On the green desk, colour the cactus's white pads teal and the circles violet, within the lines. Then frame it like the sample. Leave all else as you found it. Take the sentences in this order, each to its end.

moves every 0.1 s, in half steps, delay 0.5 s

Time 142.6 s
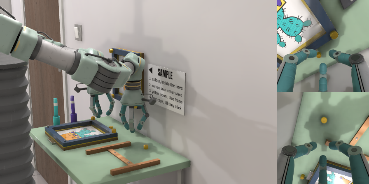C513 R494618612500600500407499463032t500476646i521512646m479512646e470554547 L460618664513599503456503590032t500524646i521488646m479488646e386545683

R521504481500530500500 L511504488497456493500
R520508480500522500500 L513506485499462494500
R517512480500512500500 L516508485501470496500
R512514484 L514514488500482497500
R506512492 L510516493501492498500
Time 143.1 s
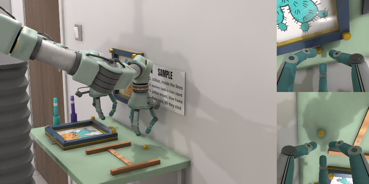C513 R501619607500600500401500487032t500476646i521512646m479512646e472554543 L463619662516598507429507570032t500524646i521488646m479488646e388546681

R501508496 L504512498
L501504498
R496498499
hold
hold
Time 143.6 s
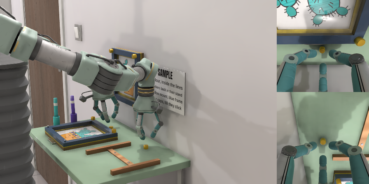C513 R506622603500600500400500500032t500476646i521512646m479512646e472554541 L466622660517598510414510551032t500524646i521488646m479488646e391548678

R497496498
hold
hold
L498496499
hold
hold
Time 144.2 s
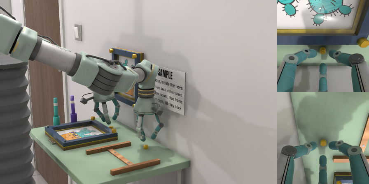C513 R506623603500600500400500500032t500476646i521512646m479512646e471555542 L467623660518598510414510551032t500524646i521488646m479488646e392549677

R497508498500502500500t500501500i499500500m501499500 L500508500t500499500i498501500m502500500
R497520498501502498500t500504499i495497498m505497498 L502522501t500495499i494504498m506503498
R495532496t500501500i499500500m501499500 L503534502t500499500i499501500m501500500
R497532498t500503499i496498499m504497499 L506536502t500496499i495503498m505503498
R497530498t500500501i500500501m499500501 L505530504t500501501i502499501m499499501
R497524498t500503499i496498499m504498499 L503524502
Rt500500501i500500501m501500500 L500512500
Rt500499501i502501501m498501501
R498498499t500498501
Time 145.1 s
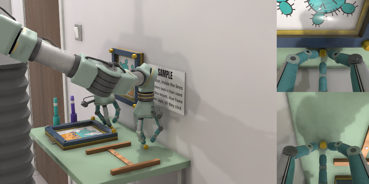C513 R505627603500600500400500500027t500478646i518511645m482511645e471556542 L468628660517598510414510551026t500521646i518490646m482490646e392551676

Rt500504500i498499501m501499501 Lt500496500i497502500m503502500
Rt500505500m503498501 Li496502500
Rt500505500i496497500m504498500 Lt500495500m504502500
Rt500504500i496497500m505498500 Lt500496500i496502500m504502500
Rt500503499i495497498m504498498 L497502498t500499500i499501500m501501500
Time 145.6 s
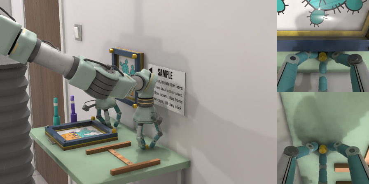C513 R505631603500600500400500500025t500479647i518510646m482510646e469558543 L469631661518598510414510551027t500521646i519489646m482489646e393553674

R497496498t500502500i498499500m503499500 Lt500497499i495503498m505503498
Rt500503499i496498498m504498498 Lt500494497i491505495m509506495
Rt500506497i492496496m508495496
Rt500507496i490495494m509494494 Lt500494497i492505496
Ri491495495m509495495 Lt500494498
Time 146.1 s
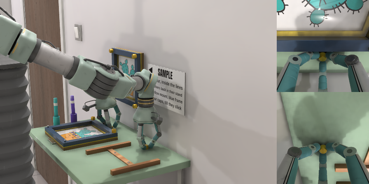C513 R505631603500600500400500500016t500485647i514508647m486508647e469558544 L469631661517598510414510551017t500516646i514491646m486491647e393553673

hold
Rt500507497m509495496
hold
hold
hold
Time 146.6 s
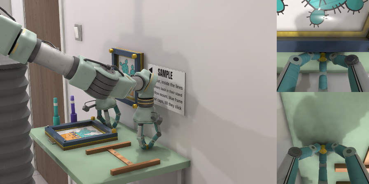C513 R505631603500600500400500500013t500486646i513507646m487508646e469558543 L469632661517598510414510551014t500515645i513492645m487493646e393554673

hold
R497496500
hold
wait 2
R498482499 L497490498
R497468498 L494476495
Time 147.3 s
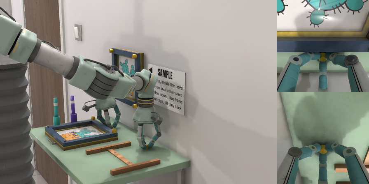C513 R505631603500600500400500500013t500486646i513507646m487508646e469558543 L469632661517598510414510551014t500514646i513492645m487493646e393554673

R492446497 L487456493i493506496m508503496
R481434496 L480440490t500496498i496504498m505501498
R455436497 L462440487
R425452498 L443448486m504503498
R394474497 L418466480498500499500
R374486497i491496496m509494495 L399480479
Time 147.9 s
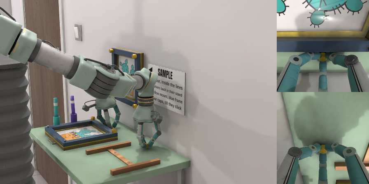C513 R505630603500600500400500500013t500486646i513507646m487508646e469557543 L469631660517598510414510551014t500515646i513492645m487493646e393553674

R365494499 L386490477t500495498i494504497
R362496499 L382492476i494503497
R364496500 L380494475
R362496499 L380492475
R364496498 L380494475
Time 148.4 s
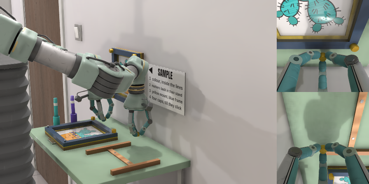C513 R495618603501600500400501500013t500486646i513507646m487508646e472556536 L460620658518598510414510551014t500515646i514493646m488492645e387548682

R364496498 L381494473m503503498
R369496497 L389494476
R376496497 L396494477
R395498498 L414496482
R415500498 L433500484
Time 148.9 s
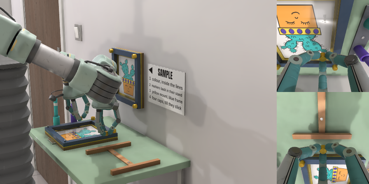C513 R465618604501600500400501500013t500486646i513507646m487508646e471559533 L435618653519598510414511551014t500515646i514493646m487492646e370547690

R445506497 L457506488
R468510497 L476510492
hold
L498502496
hold
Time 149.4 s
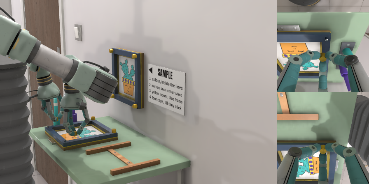C513 R438618604501600500400501500013t500486646i513507646m487508646e468561541 L411618649519598510414511550014t500515646i513492646m487492646e355547695

hold
R498498499
L498498496
R501504496e495512494 L498504496502500501500
R502510494499500502500 L496510495
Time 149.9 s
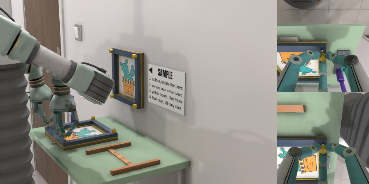C513 R430619604501600500400501500013t500486646i513507646m487508646e466563544 L405619648518598510414511551014t500515646i513492646m487492646e351548695

R503516492 L496516495
R504516495 L496518495
R500514497 L498516496
R498512499 L500514497
hold
R500502497
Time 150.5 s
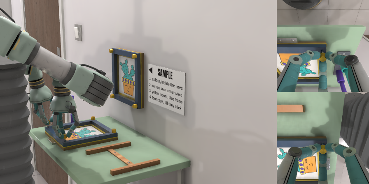C513 R430621604500600500400500500013t500486646i513507646m487508646e465564543 L405621647518598510414510551014t500515646i513492646m487492646e351549694

R500500497 Li495505497m505503498
Lt500494497i494505497m507504497
Lt500493497i493506497
Rt500508496i490494495m511493494 Lt500495498i495504498m506503498
Rt500512494i485491491m516491490 Lt500499499i498501499m502501499
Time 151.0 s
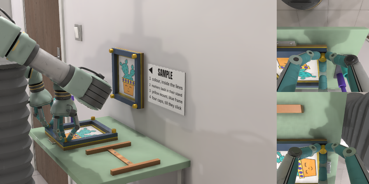C513 R431624603500600500400500500013t500486646i513507646m487507646e464566542 L405624647518598510414510551014t500514646i513492645m486492646e351551693

Ri484491491m516490490 Lt500501500i501500500m499500500
Rt500513494m516490490 Lt500502500i502499500m498499500
Rt500513493i483491490m517489489 Lt500504500i503499500m497498500
Lt500504500i503498500m497498500
Li504498500m498499500
hold
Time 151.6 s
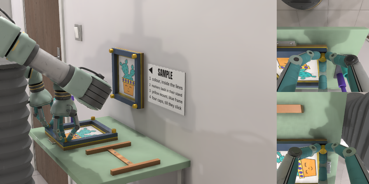C513 R431624603500600500400500500012t500486646i513507646m487507646e464566542 L405624647518598510414510551014t500514646i513492646m486492646e351551693

Li504498501
L500498497498500506500
L501496498493500513500
L503496500489500522500i503499501
L504494498487500525500
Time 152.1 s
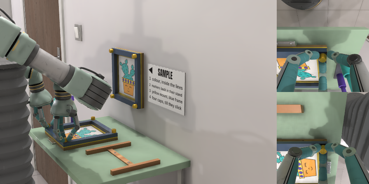C513 R431624603500600500400500500012t500487646i513507646m487507646e464566542 L405624647518598510414510551023t500519646i516491645m483490646e351551693

L504492498488500521500
L502492497491500516500t500501500i500500501
L500494497493500510500t500502501m499500501
hold
L500498497499500502500m499499500
Rt500516491i478488486m521487486 Lt500497500i497502500m504502500
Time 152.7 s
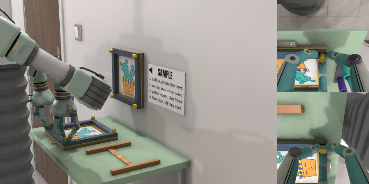C513 R431624603500600500400500500012t500487646i513507646m487507646e464566542 L405624647507600505414504550025t500520646i518489645m483490646e354549694

Rt500525484i468482474m531481474 Lt500495500i496502500
Rt500528482i466481471m534480471 Lt500495500i496502500m504503500
Rt500528481m534480470 Lt500495500i496503500m505503500
Lt500495500i496503500m505503500
Ri466481471 Lt500501500i496503500m501500500
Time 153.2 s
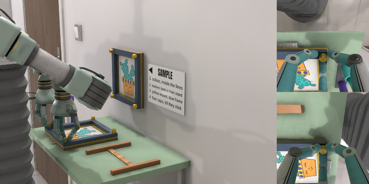C513 R431624603500600500400500500012t500487646i513507646m487507646e464566542 L405624647500600500413500550027t500521647i518489646m482490647e356547694

Lt500494497i493504496m508505495
Lt500482490i479512486m522513485
Lt500476487i474515480m528517479
Lt500478487
hold
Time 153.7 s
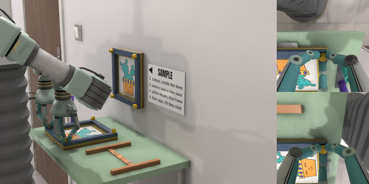C513 R431624603500600500400500500010t500488645i512506646m487507645e464566542 L405624647500600500413500550015t500515647i514492647m486492648e356547694

R500504497 L498504499
R500510497 L498510499i475514482
R500516497 L498514499
R500520497 L498518499t500477485i472515478m529519476
R500526497500500500500 L498522499t500474483i469517474m532521472
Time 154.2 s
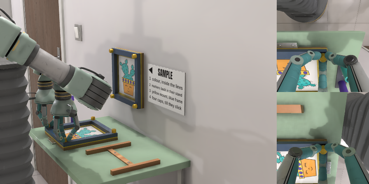C513 R431624603500600500400500500010t500488645i512506646m487507645e464566542 L405624647500600500413500550012t500514646i511494646m488492646e356547694

R500528497 L498526499t500471481i467519470m535521468
R500530497 L498528499i467519471m535521469
R500532497 L498530499
L498532499t500472481
R498530499 L498530499
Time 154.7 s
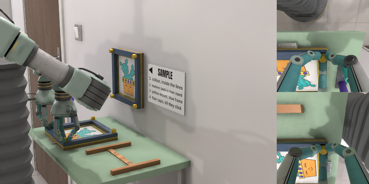C513 R431624603500600500400500500010t500488645i512506645m488507645e464567542 L405624647500600500414500550011t500513645i511494645m488492646e356548694

R498520499 L498518499
R500508497 L498506499
R500498497 L498496499
R498490496 L497488498
R498488496 L497486498
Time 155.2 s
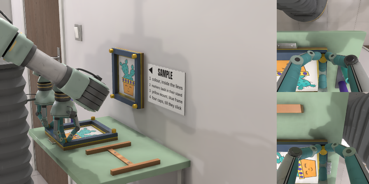C513 R431625603500600501400500500010t500488644i512506645m488507645e463567541 L405625647501600501413500550011t500513645i511494645m489492645e356548694

Ri465481470
hold
hold
R498494496t500514492i480489487m519489488 L498492499t500485492i481511487m520513487
R500498497t500501500i499500500m501500500 L498494499t500501500i500501500m501500500
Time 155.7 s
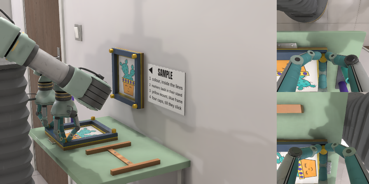C513 R431624603499600500400499500010t500488644i513506645m488507645e464566542 L405625647500600500413500550011t500514645i511494645m489492645e357548694

Rt500499500i501501500m499501500 Lt500502500i501500500m499500500
Rt500498500i502501500m498501500e494508498 L500496497t500502500i502499500m498499500
Rt500497499i502501499m498501499 L500498497t500503499i502499499m498499499
Rt500493500i506504500m494503500 Lt500507500i506496499m493497499
Rt500492501m493503500 Lt500507501i506496500
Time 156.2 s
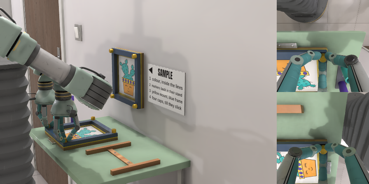C513 R431624603500600500400500500011t500488645i513506646m488507645e464566542 L405624647500600500413500550011t500514645i512494645m489492646e356548694

Rm495502501
Rt500497501 Li503498501m497499501
Ri501501500
R500500497t500499500
Rt500499500 Lt500501500
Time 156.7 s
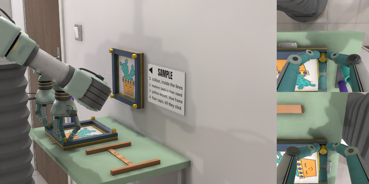C513 R431624603500600500400500500020t500483645i516509646m484510646e464567541 L405624647500600500413500550021t500519645i516492645m485490646e356547694

hold
L500498497
hold
Rm500501500
R498494496 L500492497
R498486496 L500480497
R500472497 L500462497
R500458497 L498444496
R499446494 L496436495500504500500
R501440488 L496438495500512500500
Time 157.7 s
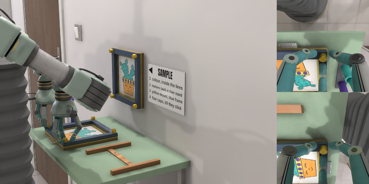C513 R431624603500600500400500500032t500476646i521512646m479512646e463567541 L405624647500600500413500550033t500524646i521488646m479487647e356548694

R505440479504500495500 L496448495500522500500
R507448470509500484500 L496458495500532500500
R507454463515500476500 L494464495502540501500
R509458457517500470500e521472485 L492468494502542501500
R510462455518500471500 L492468494500544500500
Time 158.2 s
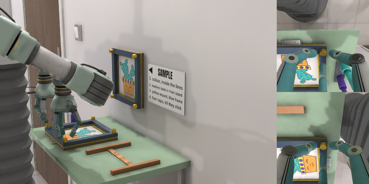C513 R431618603500600500400500500032t500476646i521512646m479513646e466563543 L405616647500600500414500551033t500524646i521488646m479487647e357543696

R510466458514500473500 L495470494500542500500
R509474467511500481500 L495472494500540500500
R505480476508500486500 L496478495500532500500
R503488485 L496486495500522500500
L497492498
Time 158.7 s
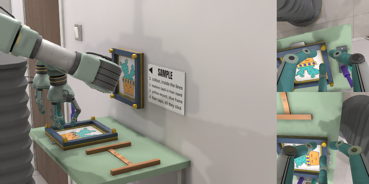C513 R433607598512599507401512501032t500476646i521512646m479513646e472553541 L404607646500600501428500569033t500524646i521488646m479487647e358537697

hold
hold
hold
hold
hold
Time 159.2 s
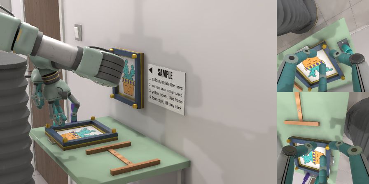C513 R435602591526595516403526502032t500476646i521512646m479513646e475549540 L403602646500600500449500586033t500524646i521488646m479487647e357534698

hold
hold
hold
hold
R498498496
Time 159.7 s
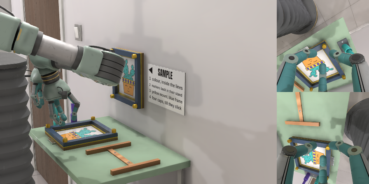C513 R435602591526595515403526502032t500476646i521512646m479513646e475548540 L403602646500600500450500587033t500524646i521488646m479487647e357534698

hold
hold
hold
hold
hold
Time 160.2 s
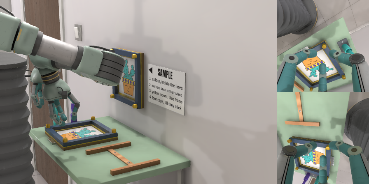C513 R435602591526595515403526502032t500476646i521512646m479513646e475548540 L403602646500600500450500587033t500524646i521488646m479487647e357534698

done
